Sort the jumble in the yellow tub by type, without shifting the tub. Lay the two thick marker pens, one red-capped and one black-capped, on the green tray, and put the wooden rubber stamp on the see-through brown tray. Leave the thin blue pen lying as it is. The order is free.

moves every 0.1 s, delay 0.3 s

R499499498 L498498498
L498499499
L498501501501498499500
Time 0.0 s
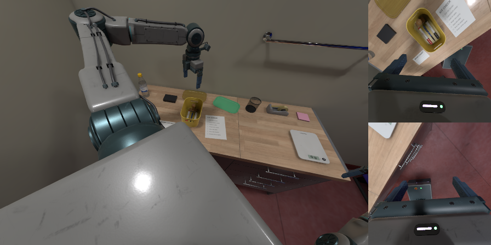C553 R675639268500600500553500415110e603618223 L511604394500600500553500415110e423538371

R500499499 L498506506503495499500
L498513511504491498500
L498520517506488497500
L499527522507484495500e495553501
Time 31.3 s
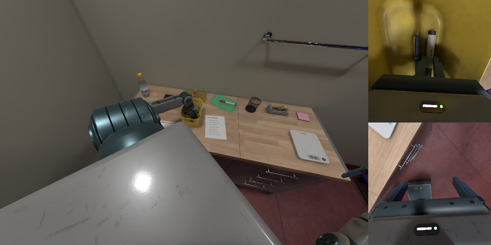C553 R675639268500600500553500415110e603618223 L522686397536593502591466478016e428621345

L499438498
L501431499500499500500
L511433504500495500500
L524442511500489500500
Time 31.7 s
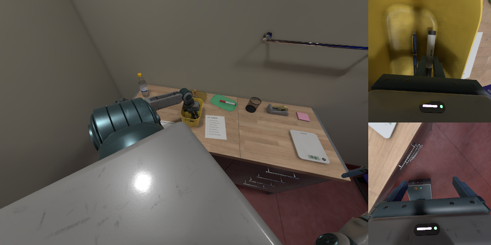C553 R675639268500600500553500415110e603618223 L522677397536593502591466478016e425614349

L537463519500483500500
L547483526500478500500
L553500529500475500500
L556508529500473500500
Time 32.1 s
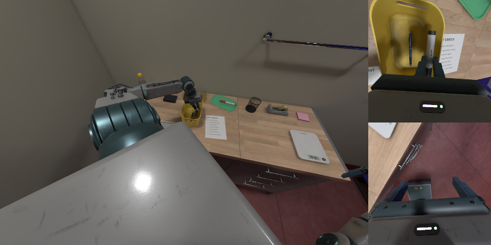C553 R675639268500600500553500415110e604618223 L525657398535593504592466482016e423601358

L557511528500473500500
L557512528500473500500
L556512528501473500500
L556512528501473500500
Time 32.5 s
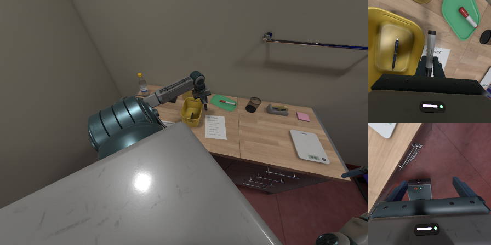C553 R675639268500600500553500415110e603618223 L539654407533594512594466505016e444619355

L556513528501473500500
L556513528501473500500
L555514528501473500500
L553515527501473500500
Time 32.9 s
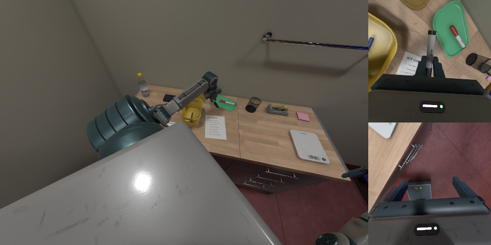C553 R674639268500600500553500415110e603618223 L556658417529594520589466532016e471629351

L547519524501473500500
L540525520501473500500
L528535514501473501500
L517542509501475501500
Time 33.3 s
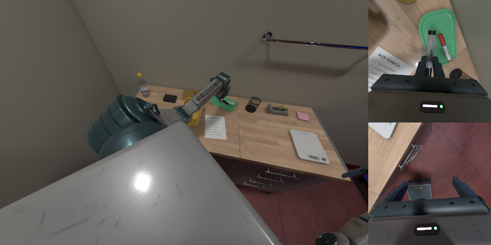C553 R674639268500600500553500415110e603618223 L573663426522594528576466556016e496627349

L507544503501479501500
L502540500501484500500
L499532498501489500500
L499523497
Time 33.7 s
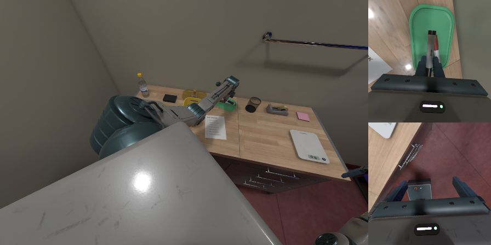C553 R674639268500600500553500415110e602618223 L583673432512594532557467575016e513619348

L498513498
hold
hold
hold
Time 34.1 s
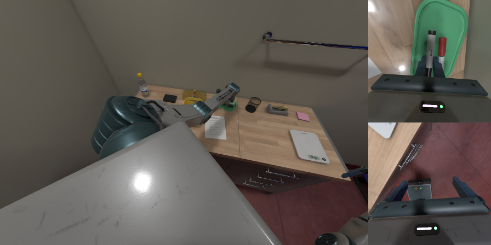C553 R674639268500600500553500415110e603618223 L584684432507594534546466582016e519615348

hold
L499498498500500500509
hold
hold
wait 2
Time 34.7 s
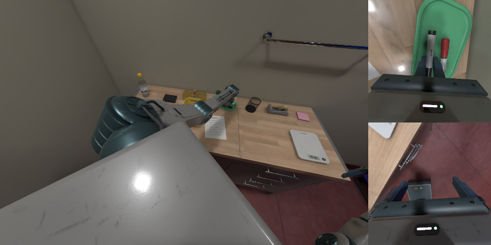C553 R674639268500600500553500415110e603618223 L584686432507594535545466583016e520615348

hold
L499496498
L499486498
L498472497500500500536
L493455492
